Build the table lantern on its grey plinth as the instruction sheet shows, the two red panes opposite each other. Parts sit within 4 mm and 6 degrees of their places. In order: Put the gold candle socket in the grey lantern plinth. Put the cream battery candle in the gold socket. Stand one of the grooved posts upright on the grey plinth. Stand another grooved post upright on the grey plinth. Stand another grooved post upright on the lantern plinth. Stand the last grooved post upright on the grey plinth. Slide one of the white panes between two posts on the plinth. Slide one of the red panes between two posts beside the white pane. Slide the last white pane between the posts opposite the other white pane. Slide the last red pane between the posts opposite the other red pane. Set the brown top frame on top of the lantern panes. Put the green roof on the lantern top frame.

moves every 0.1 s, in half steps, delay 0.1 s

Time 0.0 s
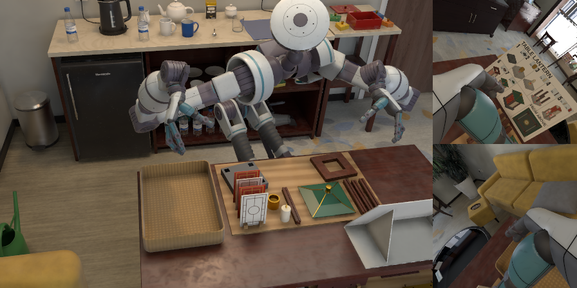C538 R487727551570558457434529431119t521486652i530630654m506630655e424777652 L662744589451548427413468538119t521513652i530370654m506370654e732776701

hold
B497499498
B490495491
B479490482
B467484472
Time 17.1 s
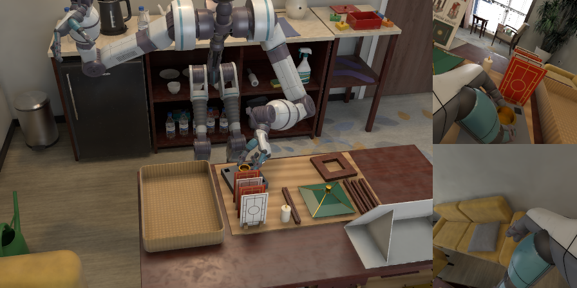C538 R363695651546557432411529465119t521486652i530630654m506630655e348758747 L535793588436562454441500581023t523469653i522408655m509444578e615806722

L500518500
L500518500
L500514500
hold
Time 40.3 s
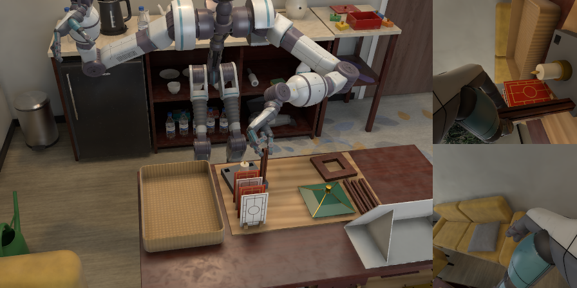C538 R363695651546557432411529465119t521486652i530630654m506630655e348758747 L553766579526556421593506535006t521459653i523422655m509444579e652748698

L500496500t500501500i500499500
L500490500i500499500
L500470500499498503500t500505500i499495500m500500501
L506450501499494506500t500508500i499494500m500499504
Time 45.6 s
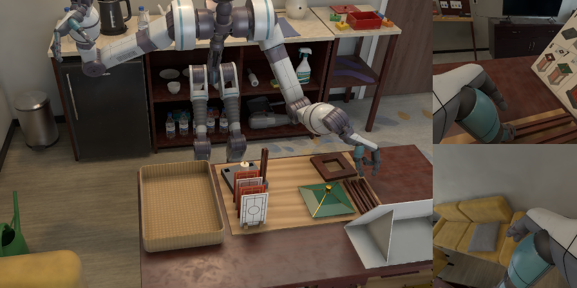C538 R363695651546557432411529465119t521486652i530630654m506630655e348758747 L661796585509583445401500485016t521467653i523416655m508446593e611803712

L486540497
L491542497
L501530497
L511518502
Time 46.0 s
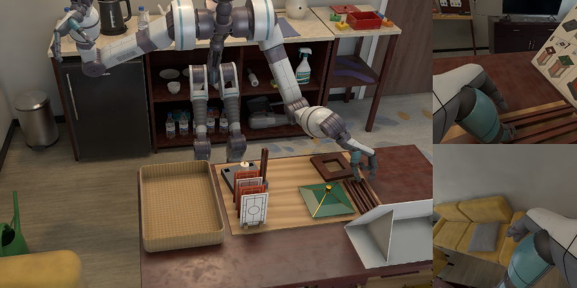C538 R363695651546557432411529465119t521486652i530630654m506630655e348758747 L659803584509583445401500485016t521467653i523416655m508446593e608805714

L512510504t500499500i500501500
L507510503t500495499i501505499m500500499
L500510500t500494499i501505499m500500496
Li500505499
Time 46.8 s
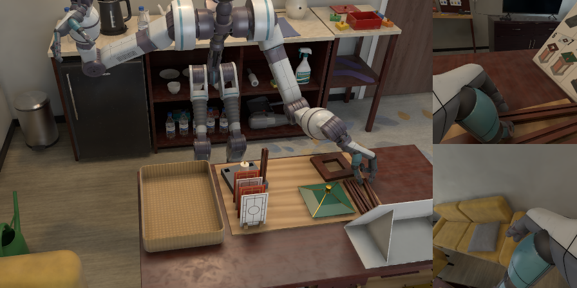C538 R363695651546557432411529465119t521486652i530630654m506630655e348758747 L660806585509583445401500485008t522462653i524422654m508446586e608806715

L500480500t500498500i500502500m500500498e511494495
L500458500t500498500i500503500e511488488
L500432500498500501500t500497499e510482479
L500418500496500501500t500496499i500503499e510480476
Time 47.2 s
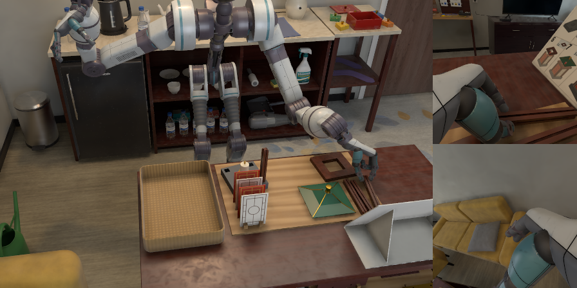C538 R363695651546557432411529465119t521486652i530630654m506630655e348758747 L660801585509583445401501485006t522461653i524423654m509446584e610805714

L501412502486500497500i500504499e509490489
L501414504475500495500e503502505
L500414507468500496500e500510514
L499412506465500495500e497510514
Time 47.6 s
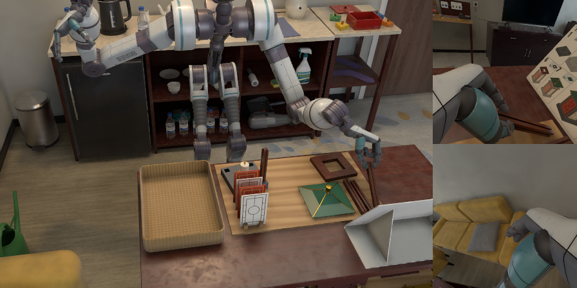C538 R363695651546557432411529465119t521486652i530630654m506630655e348758747 L660783585510576435401500485006t521460653i524423654m509446584e611803712

L499418506465500495500e496508512
L499426503468500496500e495506511
L499442503475500495500
L501456502481500496500
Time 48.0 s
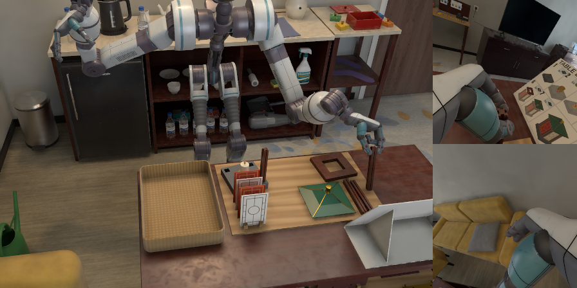C538 R363695651546557432411529465119t521486652i530630654m506630655e348758747 L660766585512559420401500485006t521460653i524423654m509446584e611805714

L501476502
hold
hold
hold
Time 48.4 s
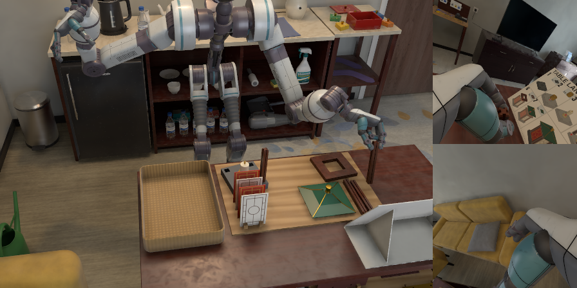C538 R363695651546557432411529465119t521486652i530630654m506630655e348758747 L660761585513554417401500485006t521460653i524423654m509446584e610805715

L491482501500504500500t501493498i501506498m500500499
L478466503500508500500t502490497i502510497m500499498
L457456508502512499500m500499497e508494494
L435464511503516498500m500499497e506498501
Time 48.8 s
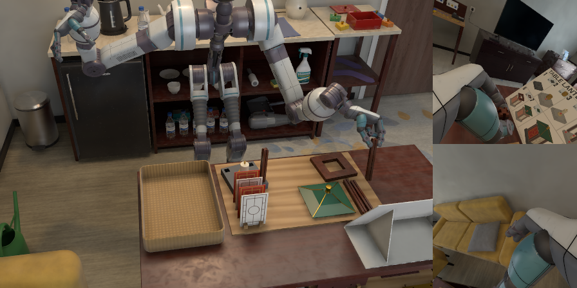C538 R363695651546557432411529465119t521486652i530630654m506630655e348758747 L658757585510554416401500488005t521459652i524424654m509445582e610804714

L414470513503524498500e500504507
L402478517504528499500i501510497m500500498e495508511
L395484517504532499500e497510514
L390488517506534498500e499508513
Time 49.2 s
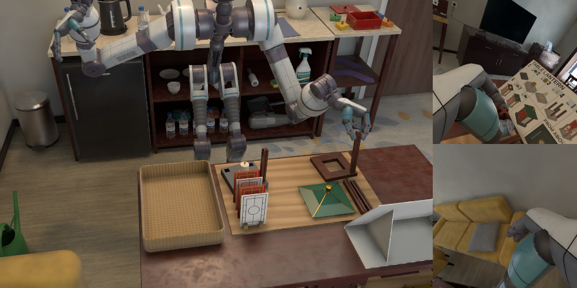C538 R363695651546557432411529465119t521486652i530630654m506630655e348758747 L639752588497556417400502504005t522459652i524424654m509444579e611805715

L390490517506538498500e499506513
L390492517506540498500e500504510
L392492516506540498500e503502508
L391492514506540498500e504500502
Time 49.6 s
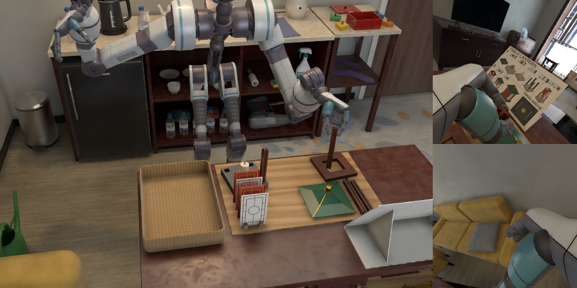C538 R363695651546557432411529465119t521486652i530630654m506630655e348758747 L617750592478559422404503529005t522459652i524424654m509444579e610806717

L388492514506542498500e502496496
L388492514506542498500e502496492
L388492514506542498500e498494487
L390492513507540500500e495492482
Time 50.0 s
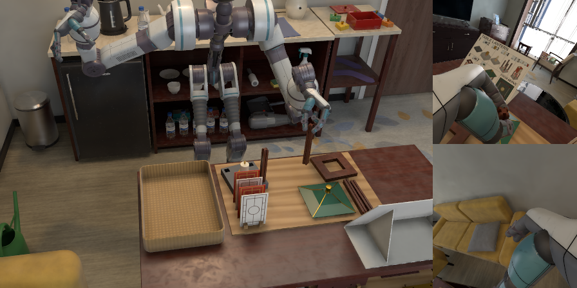C538 R363695651546558432411529465119t521486652i530630654m506630655e348758747 L594749596460563433416503554005t522459652i524424654m509444579e610806717

L388492514507540500500e491492477
L388494514506540498500
L388496514506538498500
L390496513504534499500
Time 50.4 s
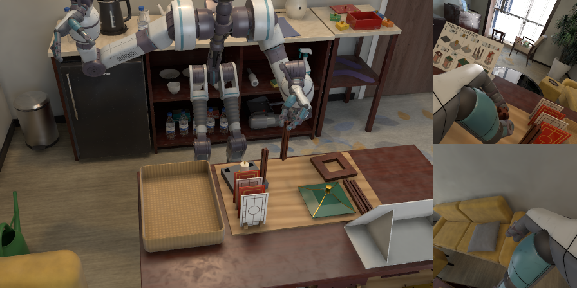C538 R363695651546558432411529465119t521486652i530630654m506630655e348758747 L571748599445566449433502574005t522459652i524424654m509444579e609805713

L394502512504530499500
L400506510504528499500
L419512510504522499500
L437518507503516501500
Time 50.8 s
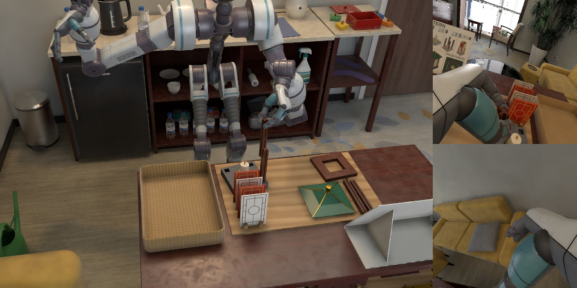C538 R363695651546558432411529465119t521486652i530630654m506630655e348758747 L550748603437568463449500586005t522459652i524424654m509444579e603804707

L457524505503512501500
L475522503500508500500
L488520501500506500500
L496518501e506504513
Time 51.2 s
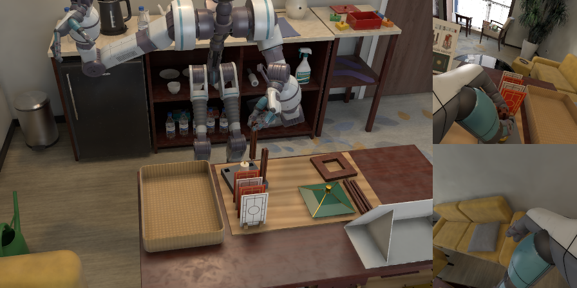C538 R363695651546557432411529465119t521486652i530630654m506630655e348758747 L542753604435569468455499589005t522459652i524424654m509444579e600806707

L500514500
L500512500
L500512500
L500512500
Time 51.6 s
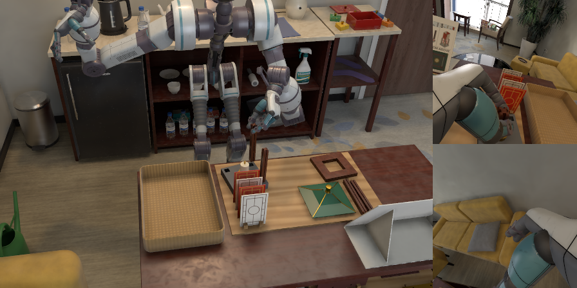C538 R363695651546557432411529465119t521486652i530630654m506630655e348758747 L541756604434569469456499590005t522459652i524424654m509444579e601807710

hold
hold
hold
L502504499498502501500
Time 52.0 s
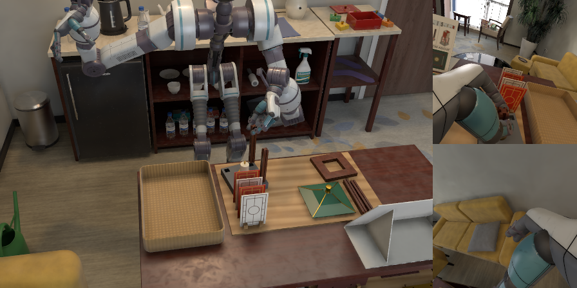C538 R363695651546557432411529465119t521486652i530630654m506630655e348758747 L541757604434569469456499590005t522459652i524424654m509444579e600807711

L503508501497502502500
L501514502498500504500
L499516503
L498518501
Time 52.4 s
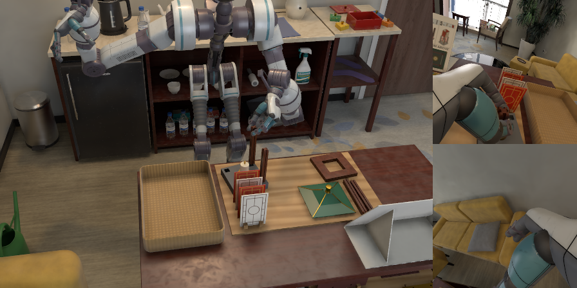C538 R363695651546557432411529465119t521486652i530630654m506630655e348758747 L542759604433567469457499590005t522459652i524424654m509444579e601808713

L499516498
L500518500
L500518500
L500518500
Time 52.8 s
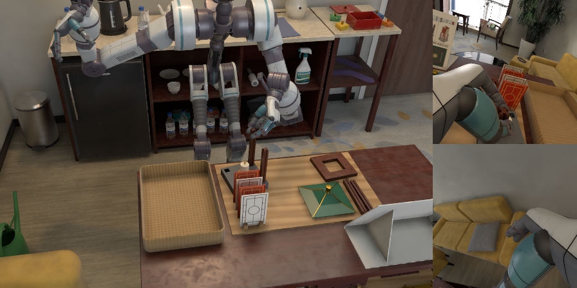C538 R363695651546557432411529465119t521486652i530630654m506630655e348758747 L542762604433567469457499590005t522459652i524424654m509444579e600810716

L500516500
L500518500
L500516500
L500510500
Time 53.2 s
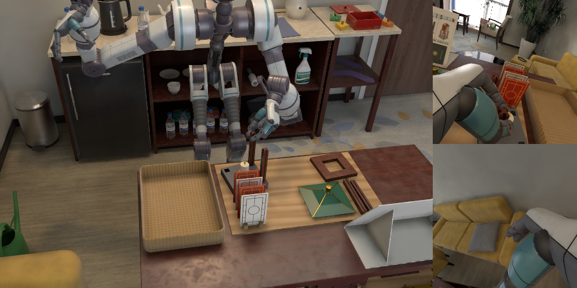C538 R363695651546557432411529465119t521486652i530630654m506630655e348758747 L541766604433567468457499590005t522459652i524424654m509444579e600811719

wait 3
Lt501495499i501505499
Lt499500500i500501500
L500500500t500501500i500499500
L500498500
L500496500t500501500i500499500
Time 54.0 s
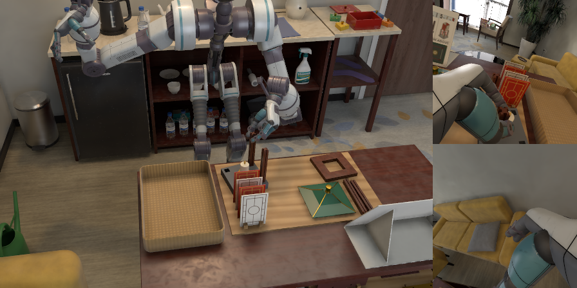C538 R363695651546557432411529465119t521486652i530630654m506630655e348758747 L542766604433567468457499590007t522461653i524423654m509444579e600812720

L500490500i500499500
L502468499t500503500i499497500
L510446500500496500500
L544448497500488500500t500503500m500501504
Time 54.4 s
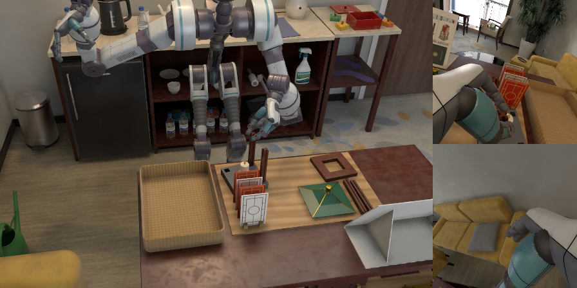C538 R363695651546557432411529465119t521486652i530630654m506630655e348758747 L542762604433567468456499590010t522463653i523420654m509444579e600811718

L583468494498478501500t500503500i500498500m500500507
L610492490497472499500i500498500
L616508493497468499500m500500503e532504536
L616520493498466501500m500502506e527508542
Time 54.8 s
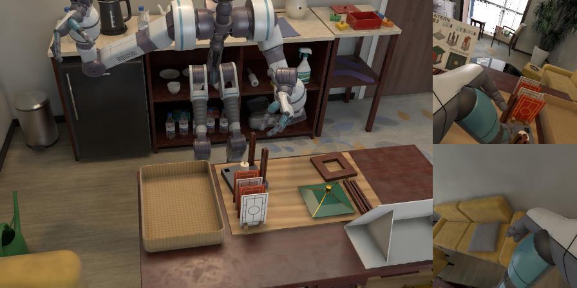C538 R363695651546557432411529465119t521486652i530630654m506630655e348758747 L559757602438566457443500582015t522466653i523417654m509445585e603809716

L615526491498462501500
L612528490498460501500m500501504
L612532490497458499500t500501500m500499503
L612532490497458499500
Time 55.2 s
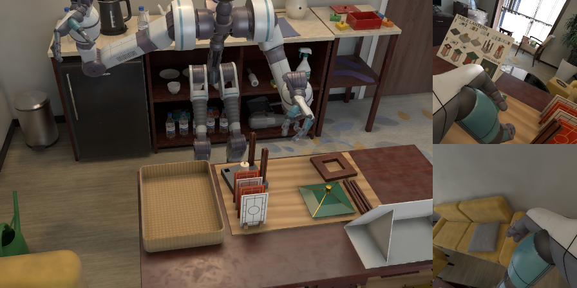C538 R363695651546557432411529465119t521486652i530630654m506630655e348758747 L582761600450565443424500565014t522466653i523417654m509447591e607811724

L612532490497458499500t500501501m500499502e495512525
L610530490497456499500e493510517
L610532490497456499500e488508511
L609530488496456501500e483508504
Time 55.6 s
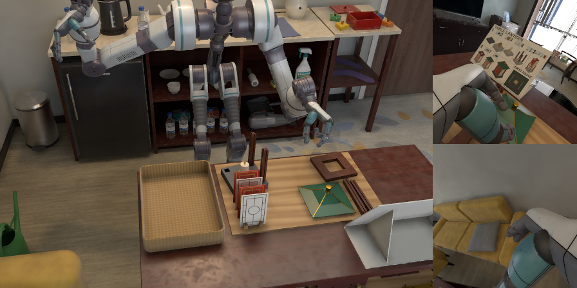C538 R363695651546557432411529465119t521486652i530630654m506630655e348758747 L606767597469564430409501541016t522467653i523417654m509446593e606813729

L610532487497456499500e483506497
L609536488497458499500e484504491
L607540487498460501500e486502490
L605548486498462501500e486502490
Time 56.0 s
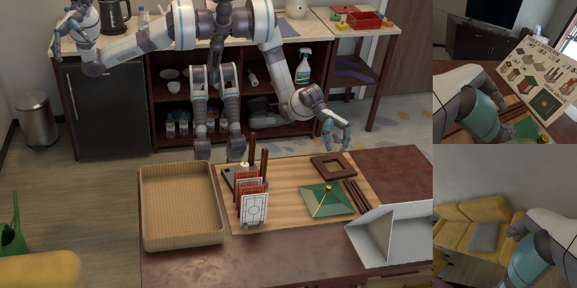C538 R363695651546557432411529465119t521486652i530630654m506630655e348758747 L629773594489562422401501514016t522467653i523417654m509446593e604814729

L600556487497462499500e484502491
L584572491497466499500e479508498
L565580492499472498500e477510501
L539578493499478498500e473512504
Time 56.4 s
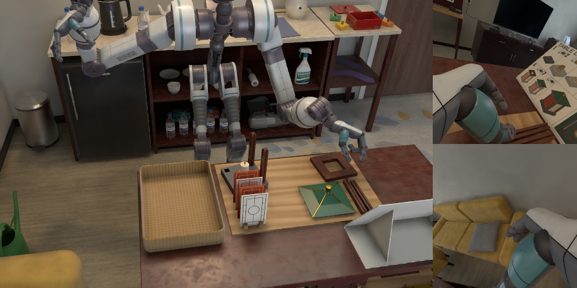C538 R363695651546557432411529465119t521486652i530630654m506630655e348758747 L648785592507561421400499490016t522467653i523417654m509446593e601815728

L518566495499484498500e473510507
L502542499500490500500e479508505
L498518501
hold
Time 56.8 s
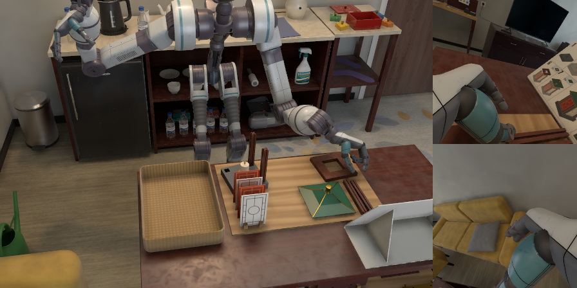C538 R363695651546557432411529465119t521486652i530630654m506630655e348758747 L652796592515561422402500481016t522467653i523417654m509446593e597817729

hold
L501520497
L499540498
L499550498
L501540497
